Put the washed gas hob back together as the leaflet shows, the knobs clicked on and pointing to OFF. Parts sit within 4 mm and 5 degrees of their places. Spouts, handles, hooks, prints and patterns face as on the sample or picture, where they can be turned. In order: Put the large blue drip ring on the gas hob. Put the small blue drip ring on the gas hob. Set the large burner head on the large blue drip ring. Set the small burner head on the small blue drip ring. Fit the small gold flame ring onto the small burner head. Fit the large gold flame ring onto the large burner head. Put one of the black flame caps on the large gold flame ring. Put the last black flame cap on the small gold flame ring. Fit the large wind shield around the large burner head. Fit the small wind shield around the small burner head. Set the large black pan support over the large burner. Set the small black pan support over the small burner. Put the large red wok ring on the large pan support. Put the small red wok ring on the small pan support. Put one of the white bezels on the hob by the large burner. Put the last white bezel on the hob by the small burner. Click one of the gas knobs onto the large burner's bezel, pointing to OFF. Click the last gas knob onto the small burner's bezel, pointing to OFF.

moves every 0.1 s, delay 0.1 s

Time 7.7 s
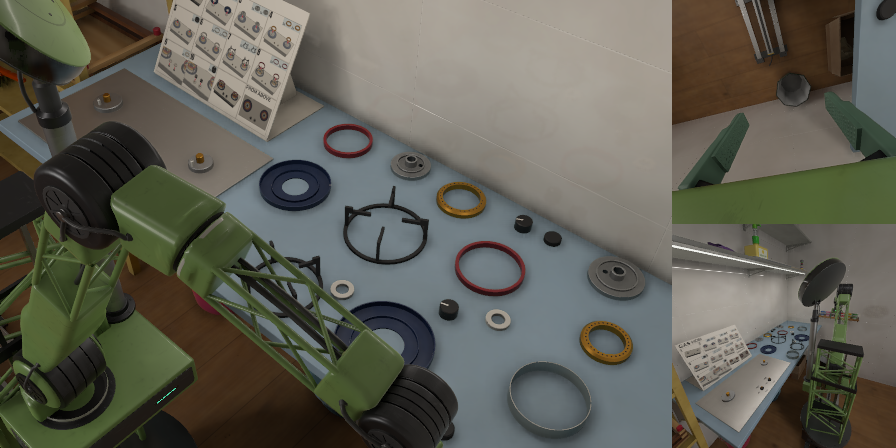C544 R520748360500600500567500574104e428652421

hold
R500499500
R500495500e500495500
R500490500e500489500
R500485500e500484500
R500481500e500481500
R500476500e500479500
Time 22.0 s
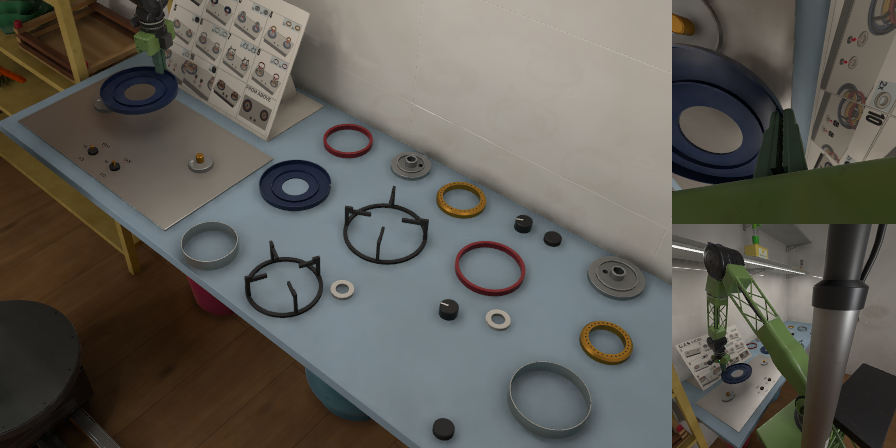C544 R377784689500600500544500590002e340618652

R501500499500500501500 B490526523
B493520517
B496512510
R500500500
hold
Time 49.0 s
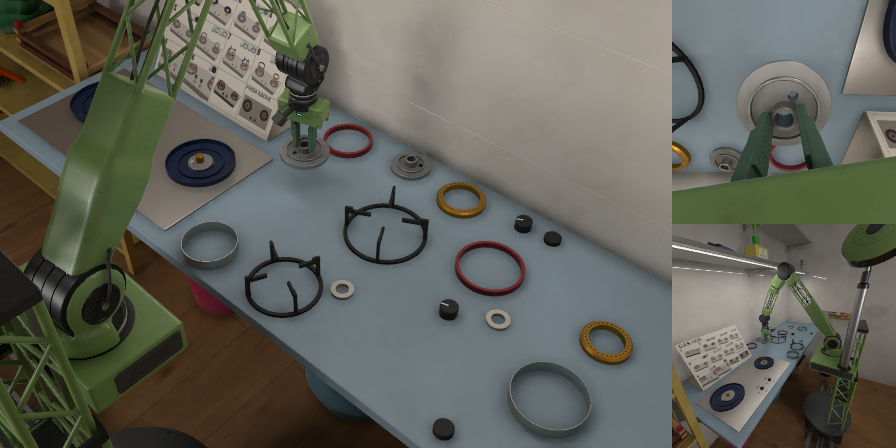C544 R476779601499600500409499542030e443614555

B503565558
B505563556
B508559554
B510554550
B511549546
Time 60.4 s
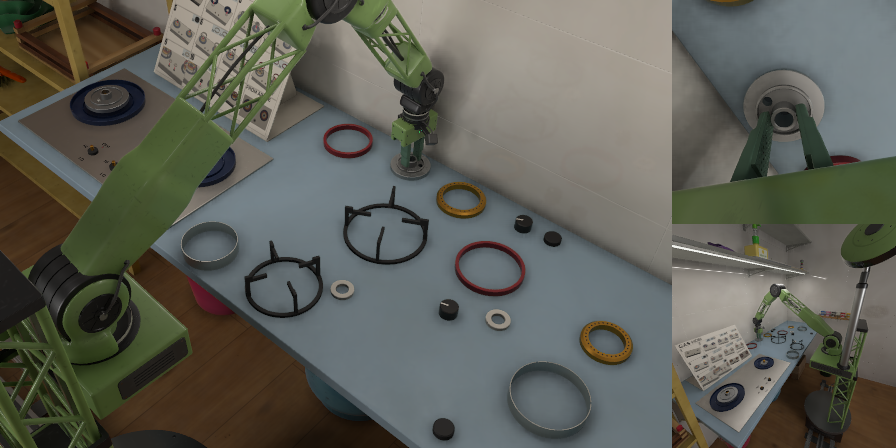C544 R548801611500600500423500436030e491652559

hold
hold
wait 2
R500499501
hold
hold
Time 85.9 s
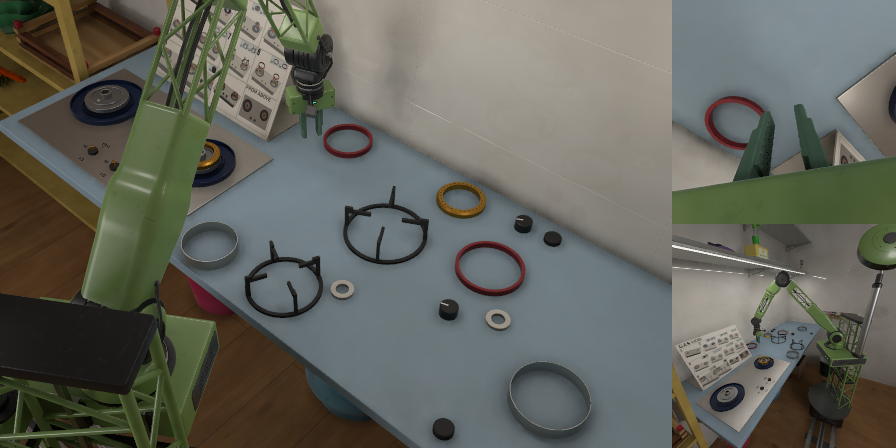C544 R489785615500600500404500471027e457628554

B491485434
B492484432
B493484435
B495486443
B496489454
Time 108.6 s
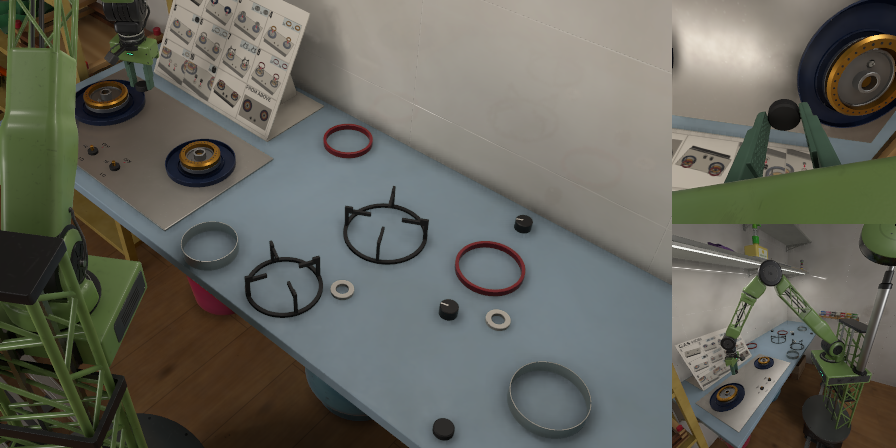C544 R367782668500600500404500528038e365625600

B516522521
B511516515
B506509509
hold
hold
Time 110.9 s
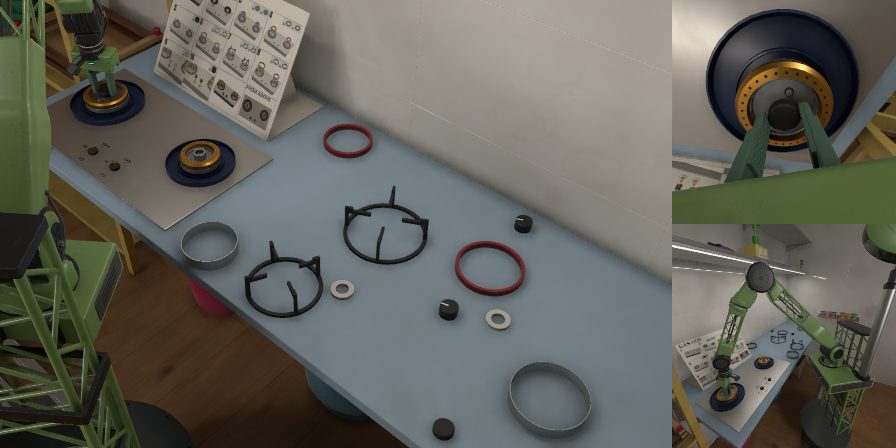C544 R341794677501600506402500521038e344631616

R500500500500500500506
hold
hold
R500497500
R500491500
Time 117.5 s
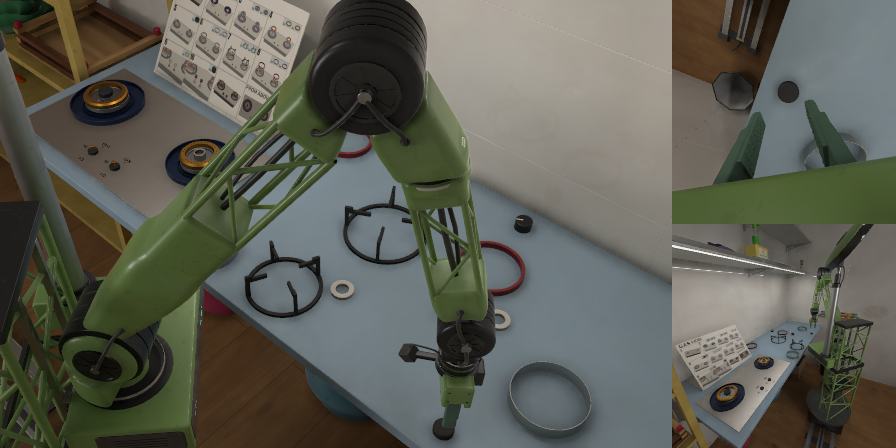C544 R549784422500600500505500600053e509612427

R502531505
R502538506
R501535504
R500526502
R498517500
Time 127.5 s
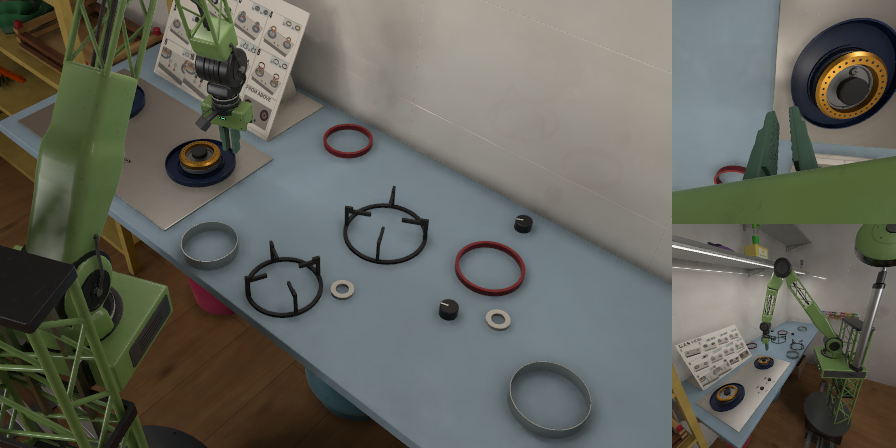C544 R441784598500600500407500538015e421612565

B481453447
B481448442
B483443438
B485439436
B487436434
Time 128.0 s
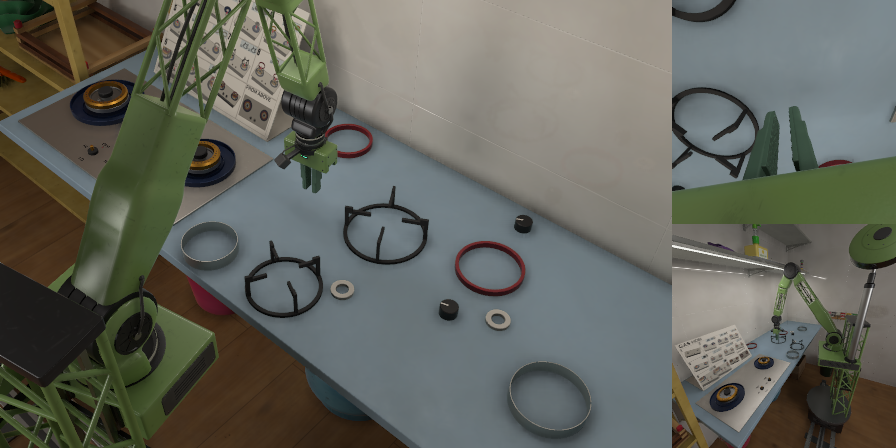C544 R492784560500600500418500557015e463612533

B490434433
B493435433
B496436434
B500439437
B503443441
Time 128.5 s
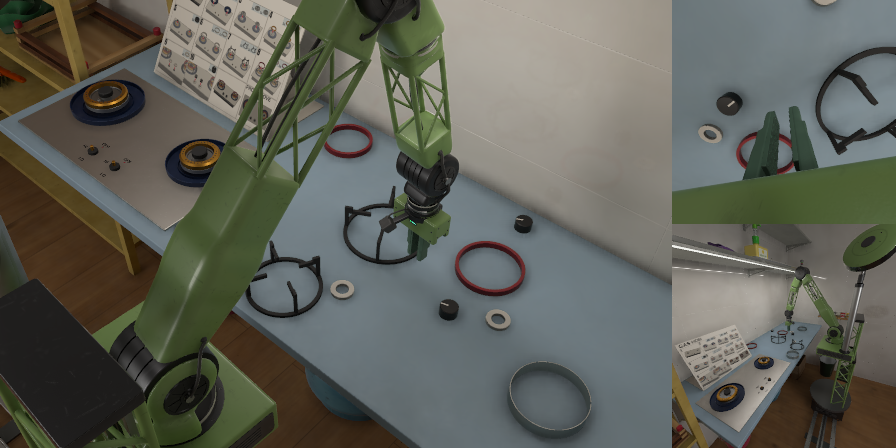C544 R547784508500600500434500575015e512612489

B505449445
B507455451
B507461457
B507468464
B507475472
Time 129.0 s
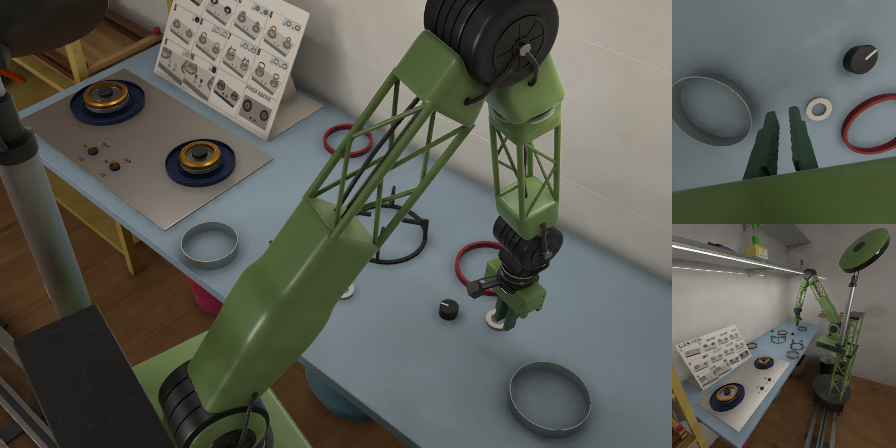C544 R583784465500600500450500586015e546612451

B505483481
B503490489
hold
hold
hold
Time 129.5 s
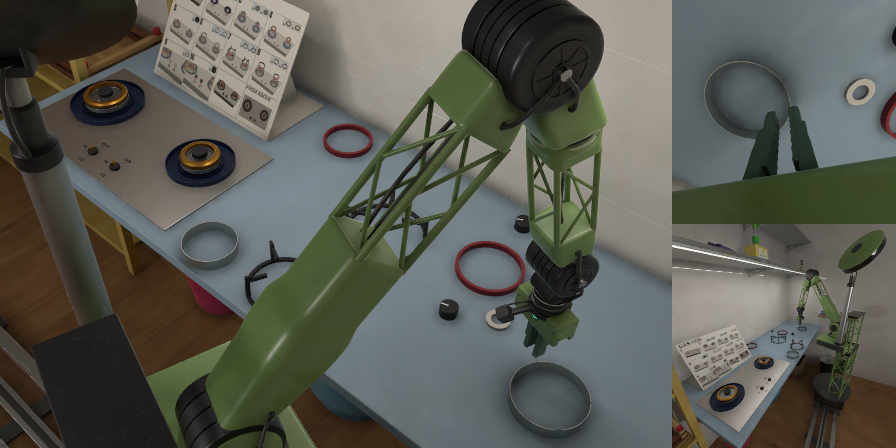C544 R592784454500600500454500589015e556612438

hold
hold
R500506502
R500515504
R500527505
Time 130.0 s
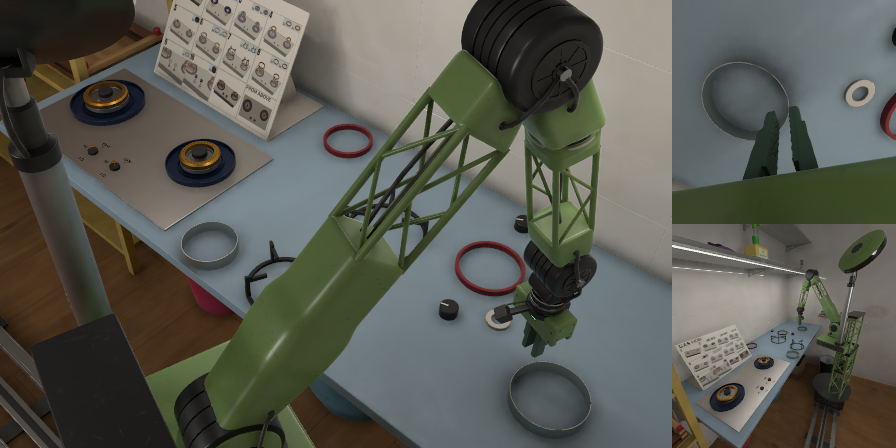C544 R591786454500600500454500589015e556613439

R500533505
R500530503
R499522501
R499514499
R499510500501500500485
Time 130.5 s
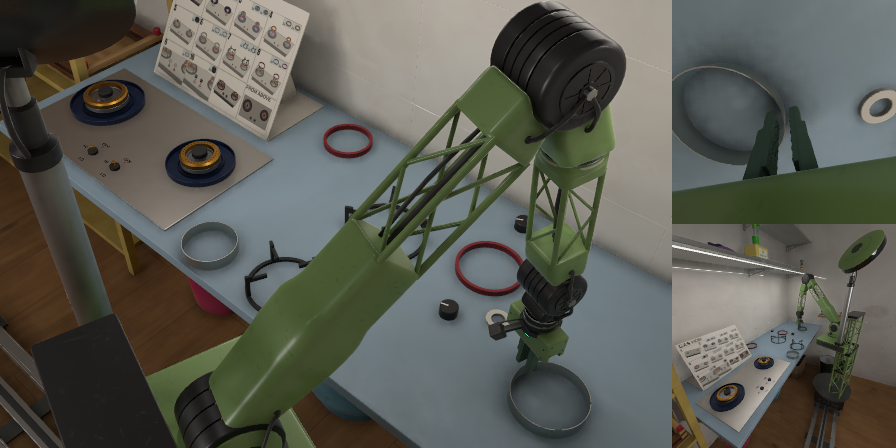C544 R591800456500600500454500589015e567624445

R500505500
hold
hold
hold
R500494500
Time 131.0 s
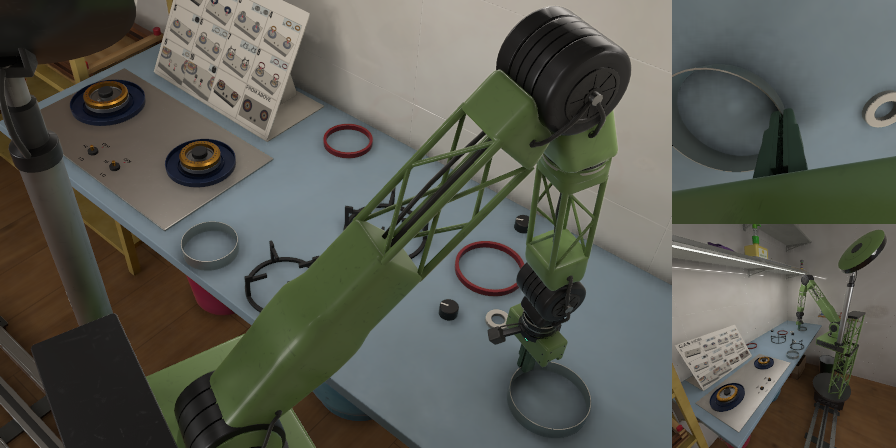C544 R591802456500600500454500589002e569626446

R500486500
R500473500
R500463501
R498458504499497500500
R498461509499495500500
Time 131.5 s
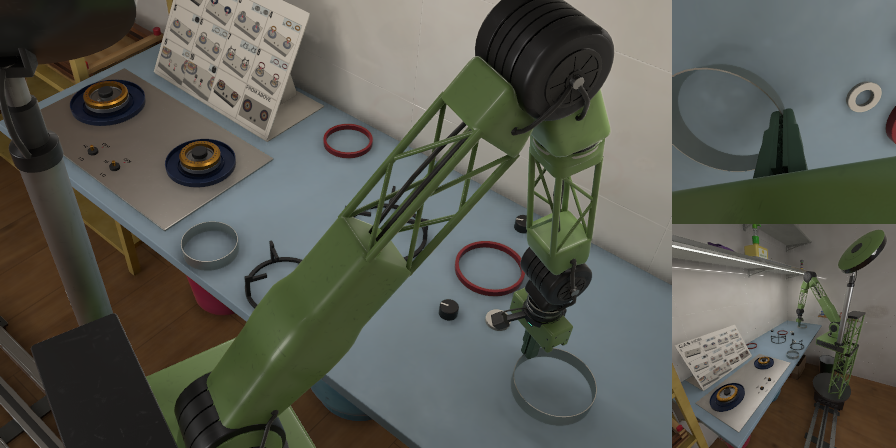C544 R591787457500600500453500588002e557614441

R498475511500494500500
R498489510500495500500
R500498507500497500500
hold
R500500500
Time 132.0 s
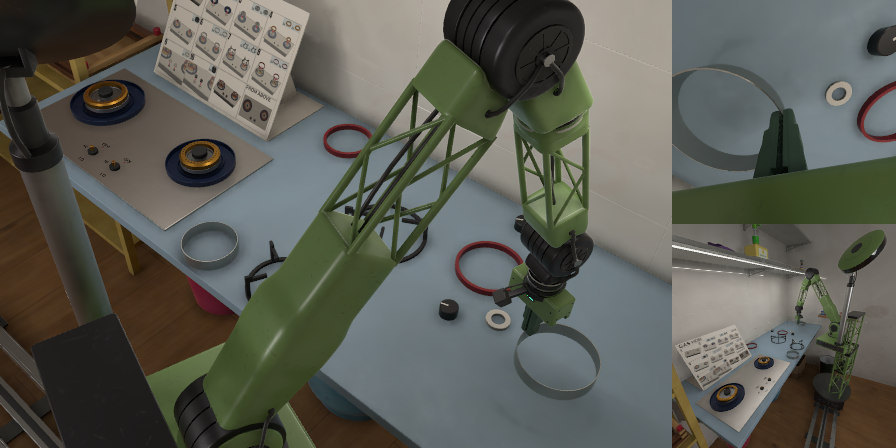C544 R590780461500600500446500584002e551610441

hold
B500501500
B499503502
B497506506
B496511510
B495516513
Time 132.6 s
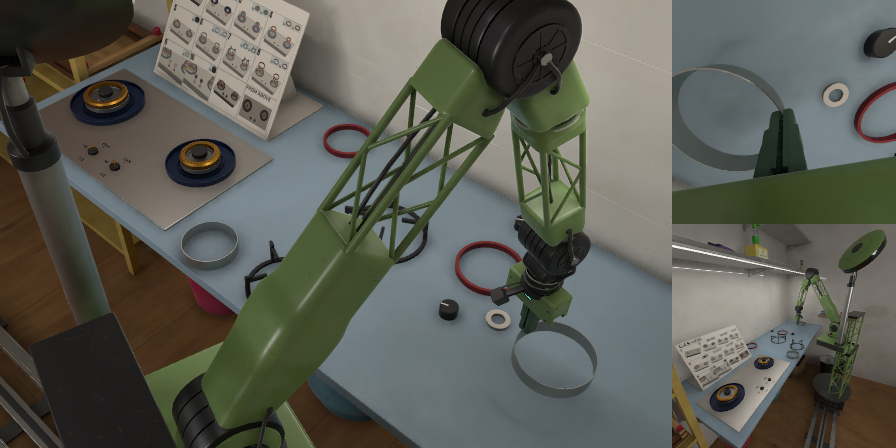C544 R589780463500600500446500584002e549610443

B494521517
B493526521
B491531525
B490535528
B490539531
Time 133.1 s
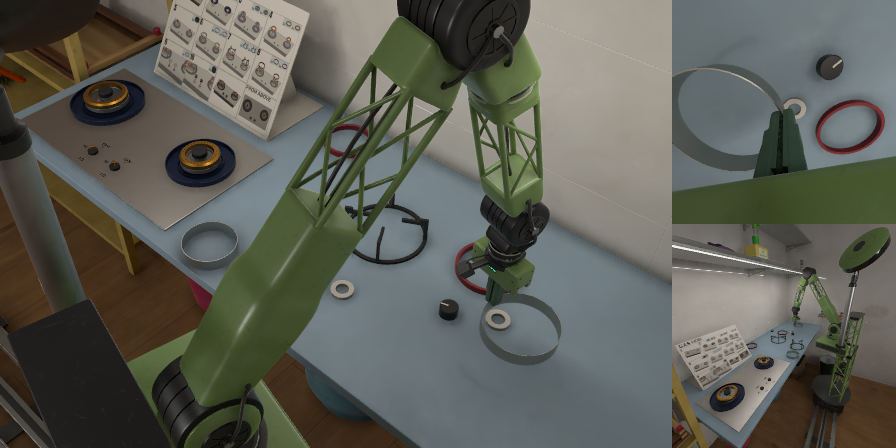C544 R574780481500600500440500580002e536610459

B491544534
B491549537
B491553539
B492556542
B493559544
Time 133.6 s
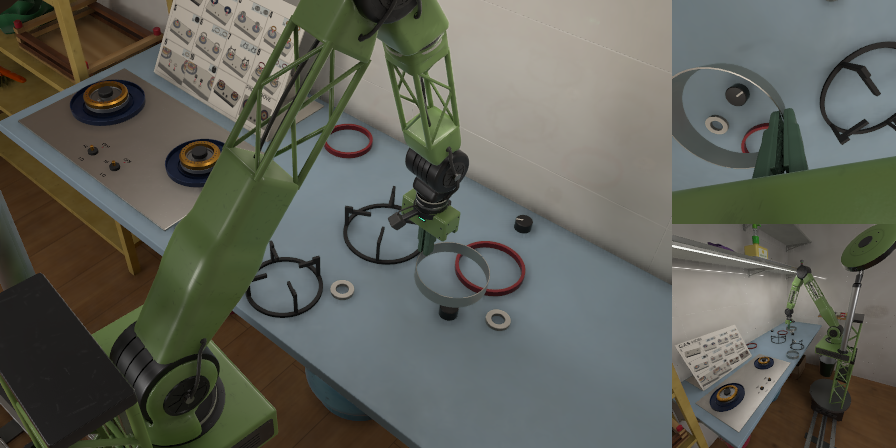C544 R542780516500600500430500571004e508610488

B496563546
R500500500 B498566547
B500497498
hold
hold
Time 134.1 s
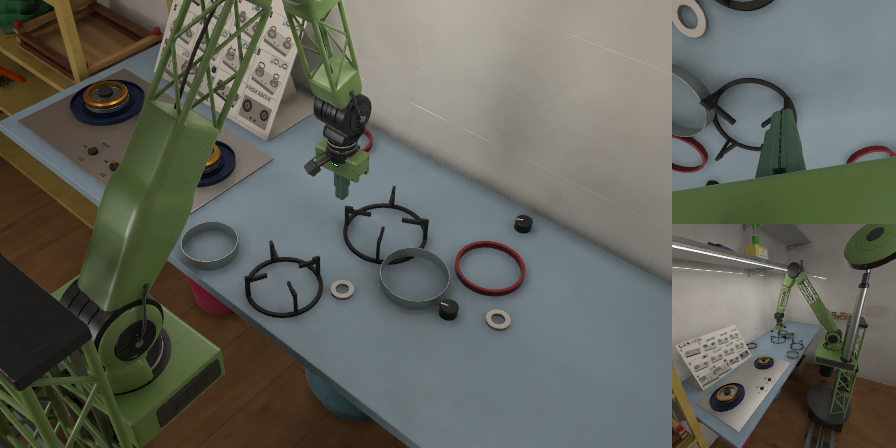C544 R504780553501600499422502562000e475610519

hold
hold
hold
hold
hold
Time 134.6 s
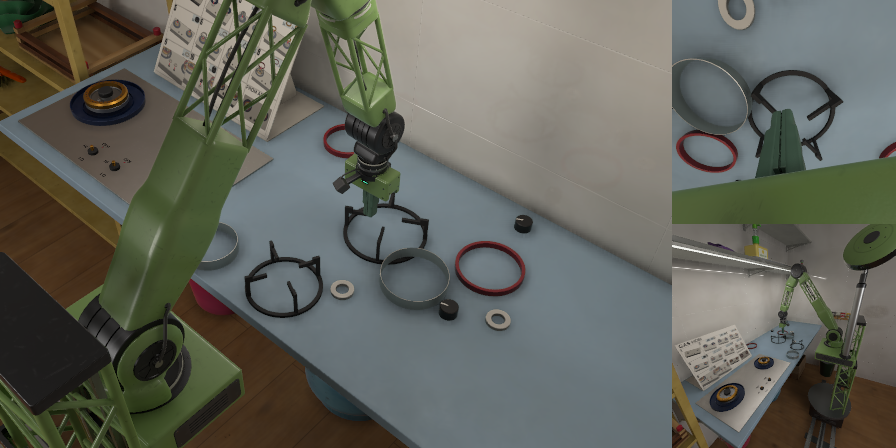C544 R519780540500600500423500564000e487610509

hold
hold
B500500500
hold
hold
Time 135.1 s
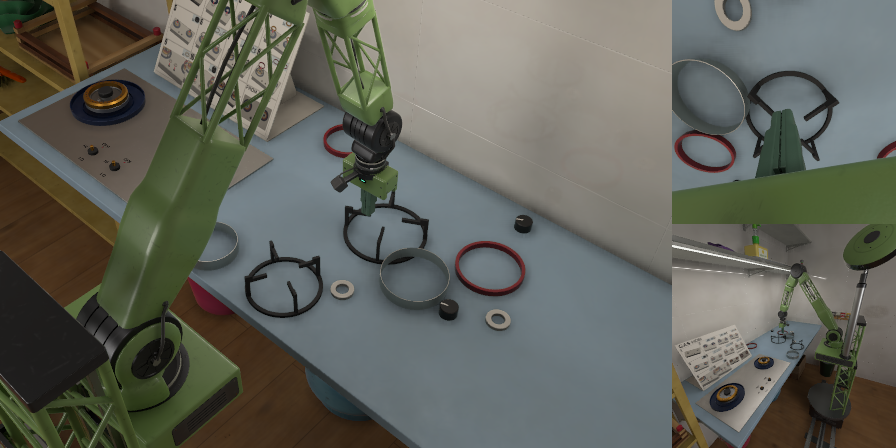C544 R518780540500600500423500564000e486610510

hold
hold
R504501497500503500515
R509503494500506500500
R518506488500511500500
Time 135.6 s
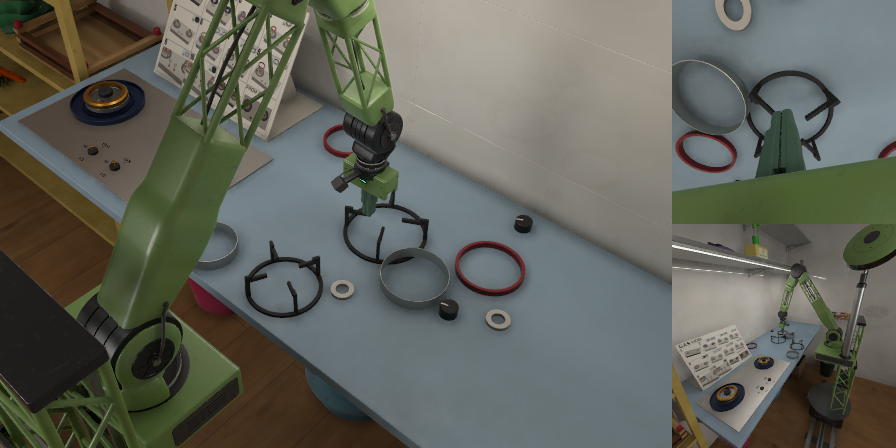C544 R518780540500600500424500566000e487610509

R525508483500516500500
R528509480500519500500
R526509481500518500500
R519506486500514500500
R512503492500508500500
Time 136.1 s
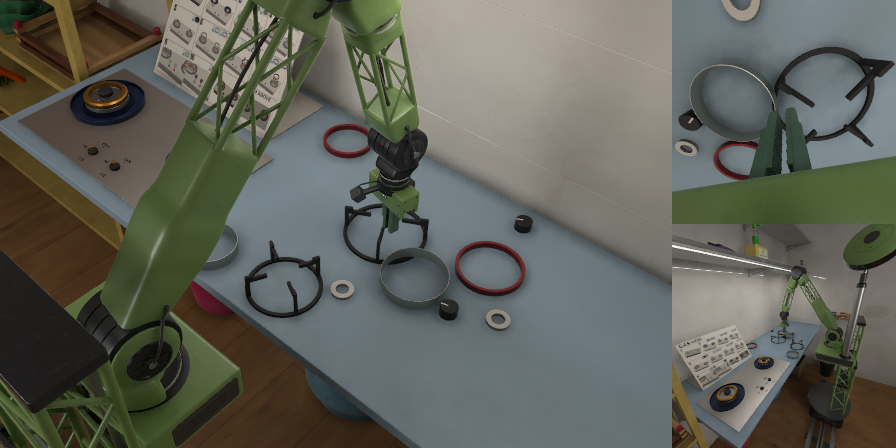C544 R531784531500600500446500584014e497614505

R506501496500504499500
R502501499
hold
hold
hold
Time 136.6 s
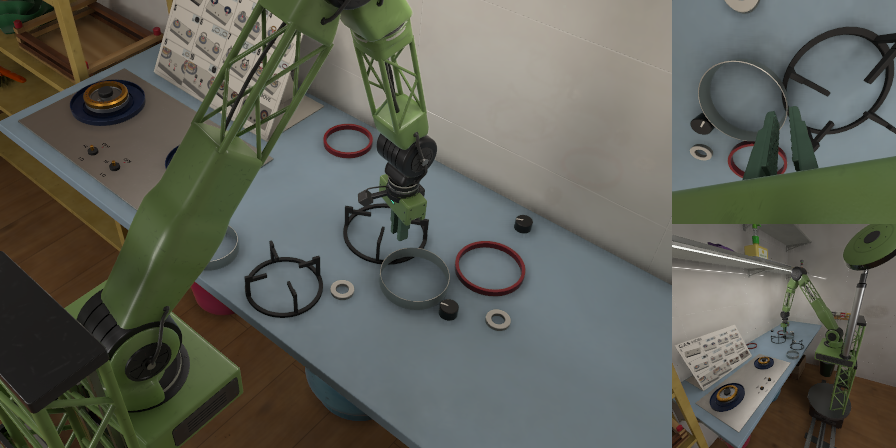C544 R534785529500600500453500588015e500615503

hold
hold
R500505500502500502500
R500511501504500502500
R501521501503500501500
R499528501502500501500
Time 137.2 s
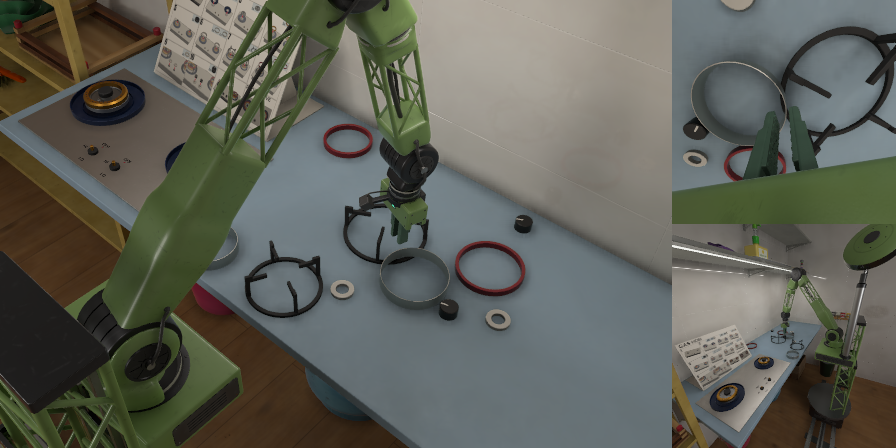C544 R534790529498600504453496588015e504618504

R500526501
R500518500
R499512500
R499509500500500500485
R500505501
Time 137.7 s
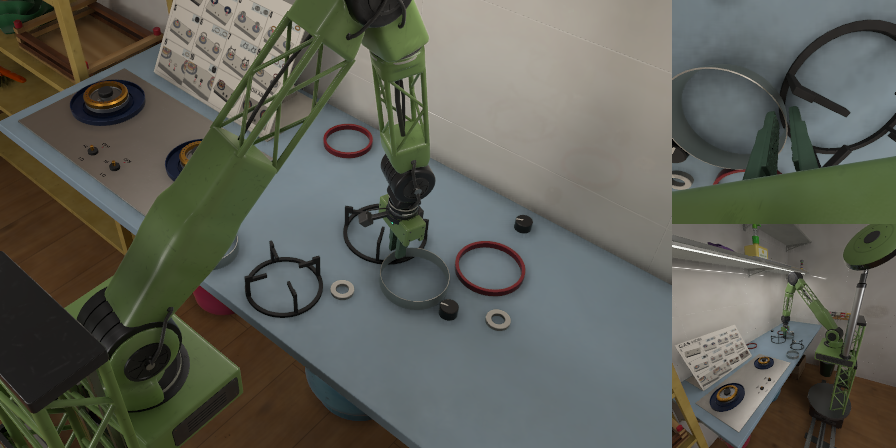C544 R534800529497600505453495588015e510625508

hold
hold
hold
R500494500
R501485500
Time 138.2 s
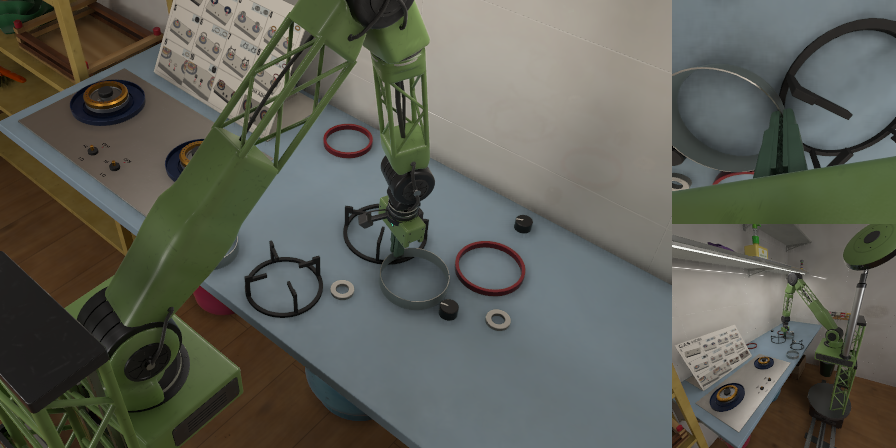C544 R534800530498600505453495588002e511625509

R500472500
R499463500
R498463503499500500500
R496469506498500499500
R491481514497500499500
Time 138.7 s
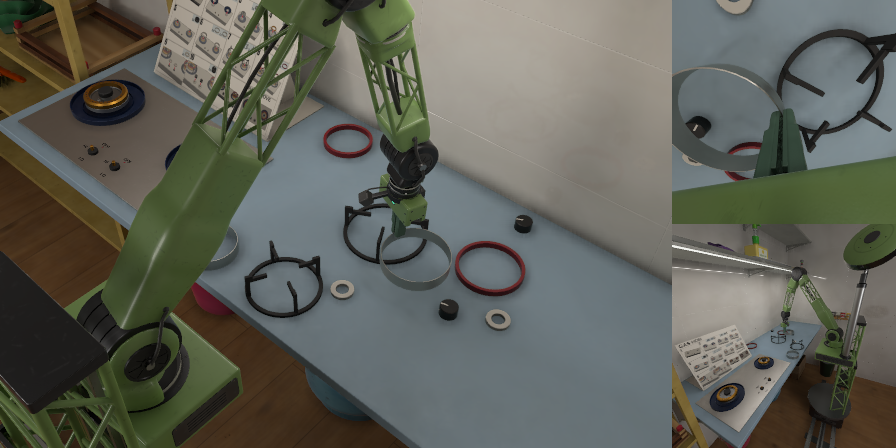C544 R533784531498600504453495588002e501615502

R486490519497500499500
R487498519497500499500
R490500514498500499500
R495500507
hold
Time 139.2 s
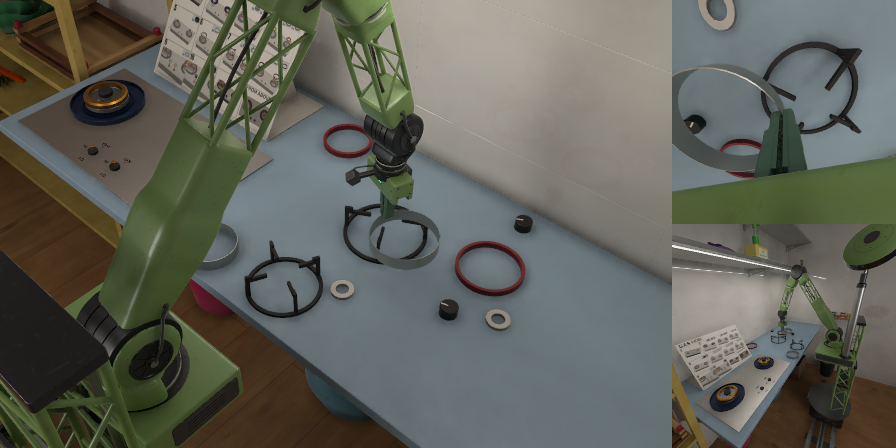C544 R527780539500600500453500588002e492612507

hold
hold
hold
B500504503
B499510509
R499499501 B499519515
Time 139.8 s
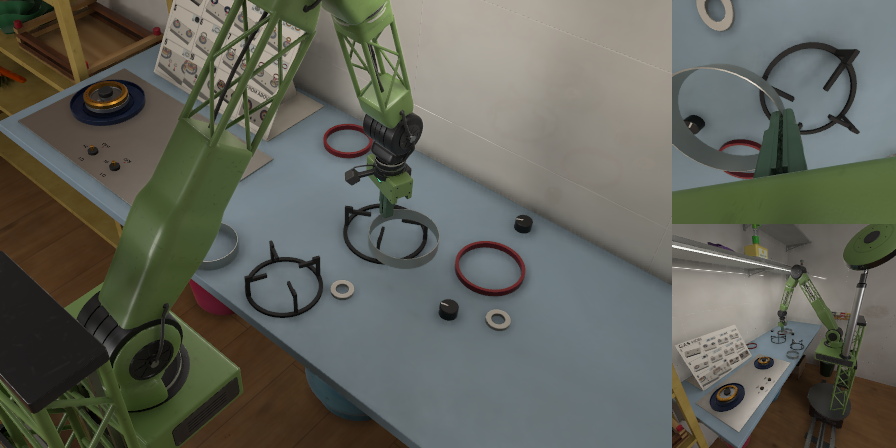C544 R527780539500600500453500588002e491612508

B501526521
B501533526
B501540532
B503547536
B504553541
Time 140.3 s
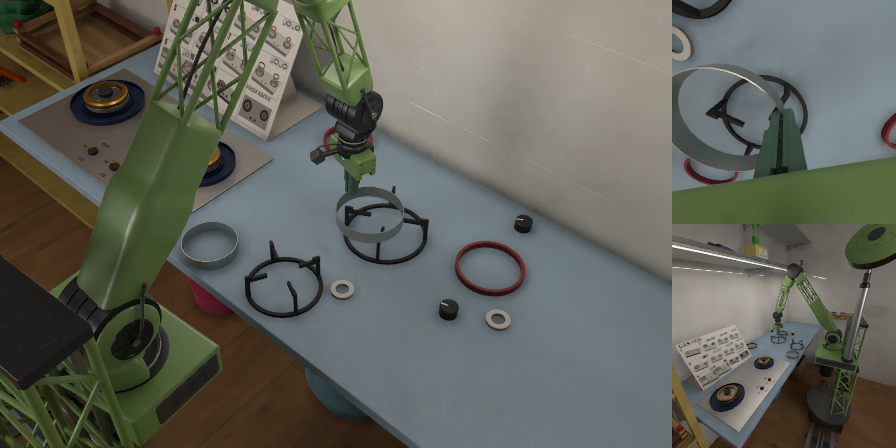C544 R505780560500600500446500584002e472612525

B506557544
B509561548
B512564550
B515567552
B517568553
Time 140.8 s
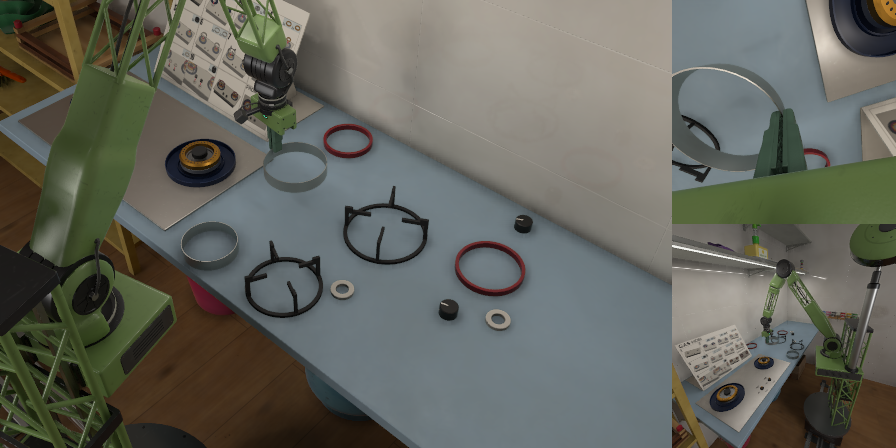C544 R459780599500600500432500573002e432612559

B520568554
B523566554
B526563552
B527560550
B527556548
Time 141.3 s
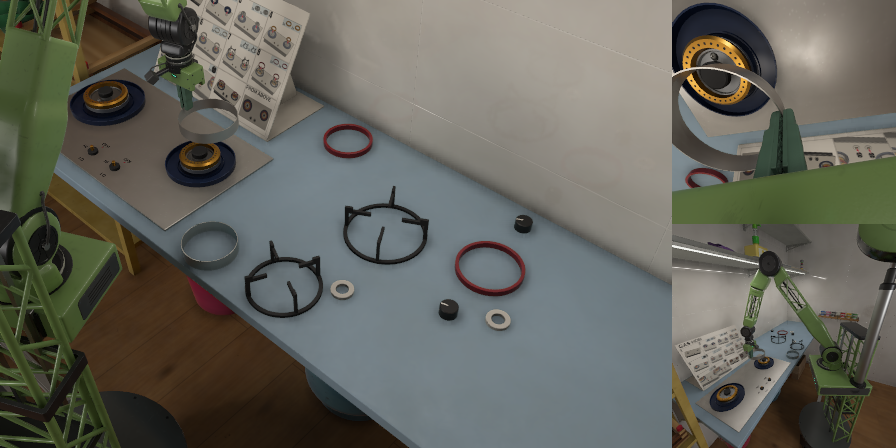C544 R400780641500600500419500558002e382612596

B528551545
B527546542
B525540537
B523534532
B520528527
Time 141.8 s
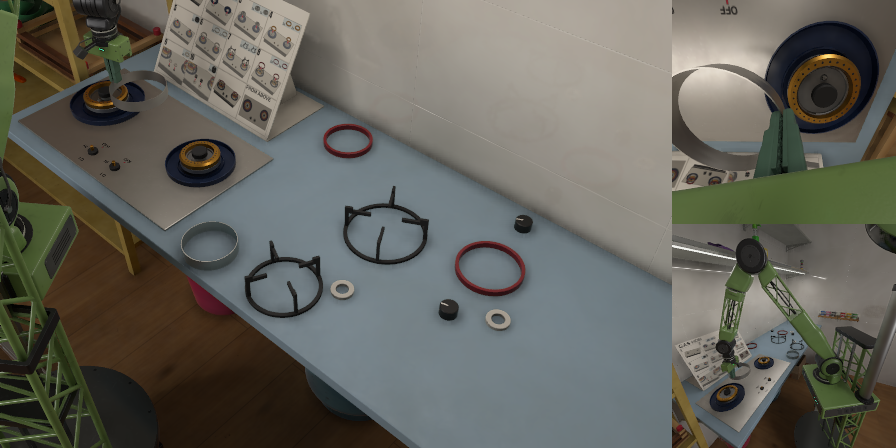C544 R350780669500600500410500544002e340612622

B517521522
B512515516
B507510510
hold
hold
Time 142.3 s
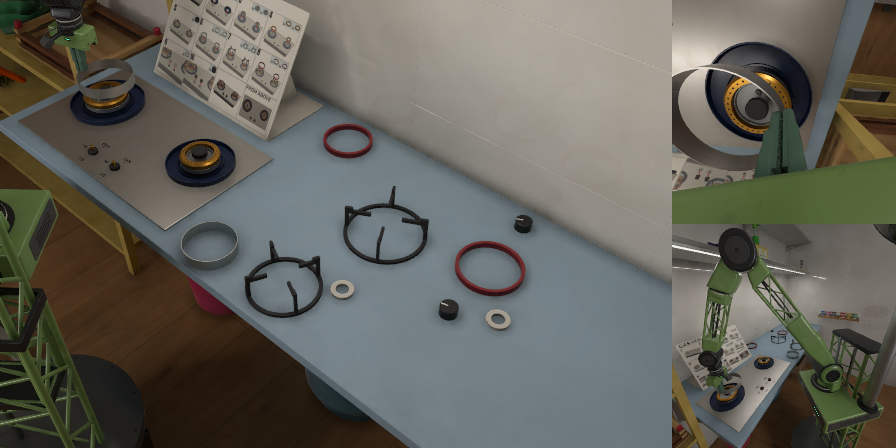C544 R328780680500600500407500537002e321612633

hold
hold
hold
hold
hold
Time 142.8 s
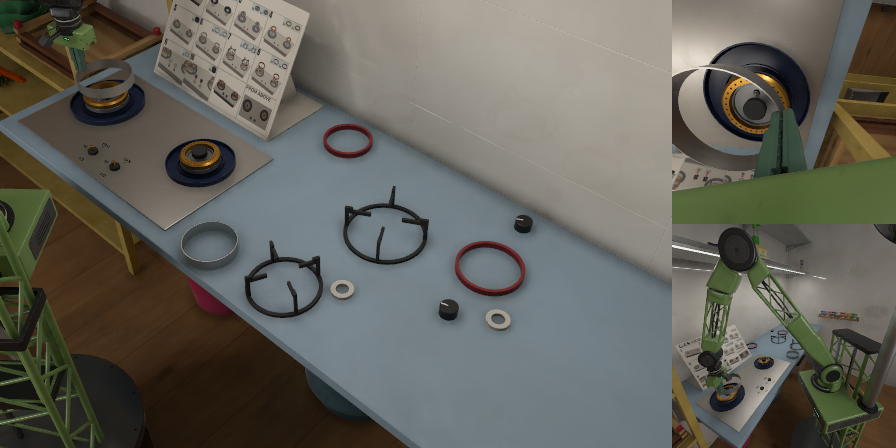C544 R328780680500600500407500537002e321612633

hold
R496504504
R492510507
R491522509499500499500
R492530508
R495530506
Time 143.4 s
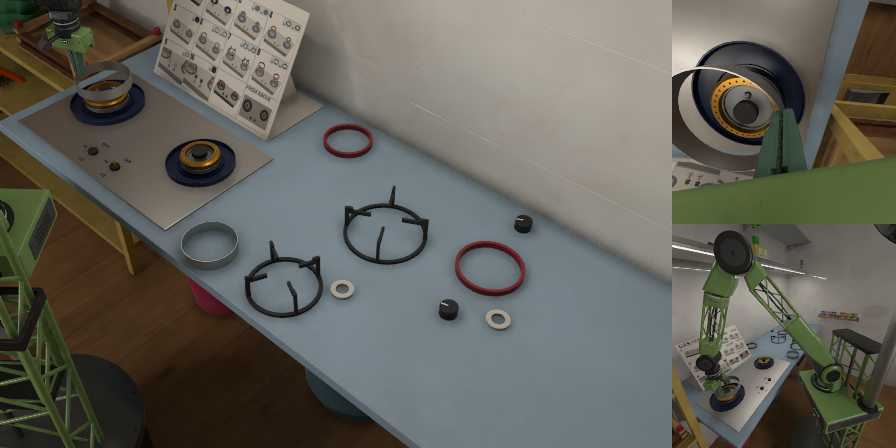C544 R325785683500600499407501537002e320615638

R499523502
R500516499
R500512500
R501508500
R502506500
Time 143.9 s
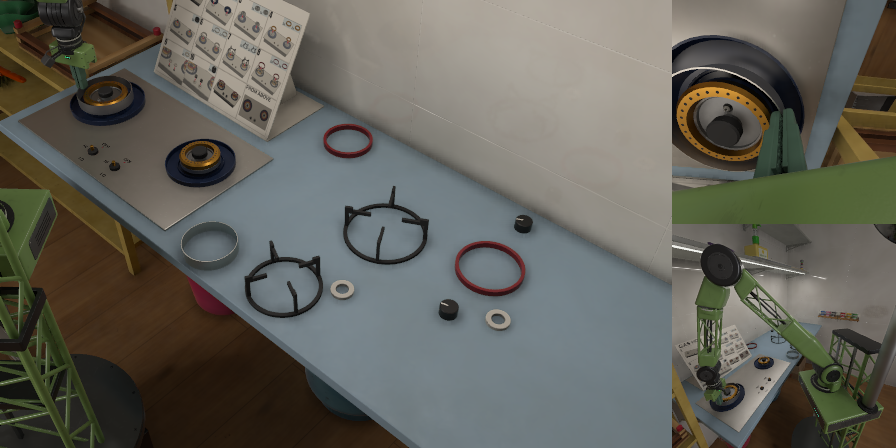C544 R324797684500600499407501537002e319624648

R501505499
R500506499
hold
R500501500
hold
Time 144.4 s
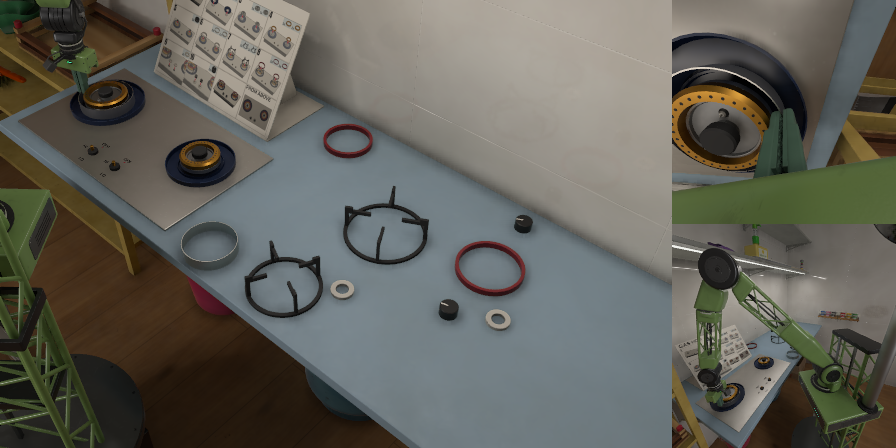C544 R324800684500600499407501537002e320626650

hold
R500500500500500500510
R499500500
R499500500500500500504
R500500500
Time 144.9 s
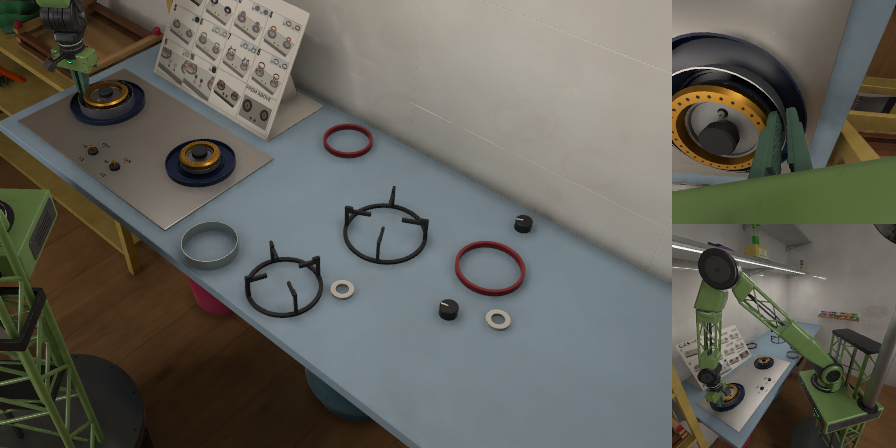C544 R324800684500600499407501537013e320626650

R501495500
R500488500
R500480499
R503475498500500500509
R509478492500502500500
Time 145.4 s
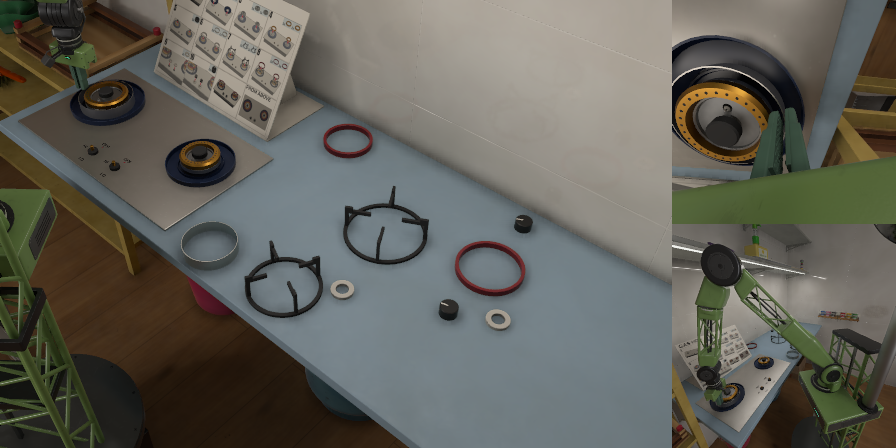C544 R324795684500600499407501537006e319623646

R515486487500504500500
R519494483500504500500
R522497480500504500500
R525499477500505500500
R526500476500506500500
